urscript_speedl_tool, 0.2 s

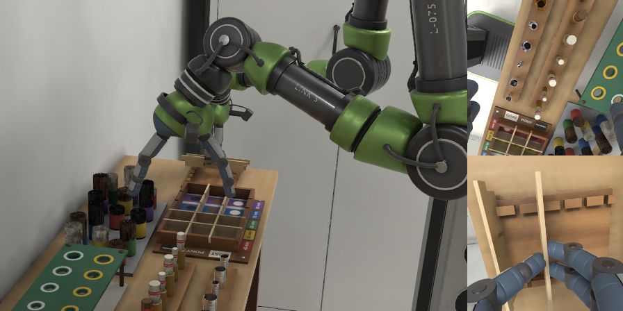R -13 626 1626, -1 100 -9, -16 -9 -98, 0, tips 0 -7 144, 12 8 146, -12 8 147. L -57 453 1044, 0 100 0, -99 0 -13, 126, tips 0 75 145, 12 -74 147, -12 -74 147. Base. Camera 675, 2 36 93, 100 -5 0

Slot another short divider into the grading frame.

speedl(in_tool([0.022, 0.179, -0.032, -0.02, 0.09, 0.01]), a=5) # right
rq_move(255) # right
set_thumb([0.000, -0.006, 0.000]) # right
set_index([0.000, 0.000, 0.000]) # right
set_middle([0.000, 0.000, 0.000]) # right
speedl(in_tool([0.000, 0.000, 0.000, 0.00, 0.00, 0.00]), a=5) # left
rq_move(0) # left
set_thumb([0.000, 0.000, 0.000]) # left
set_index([0.000, 0.000, 0.000]) # left
set_middle([0.000, 0.000, 0.000]) # left
set_base([0.000, 0.000, 0.00])
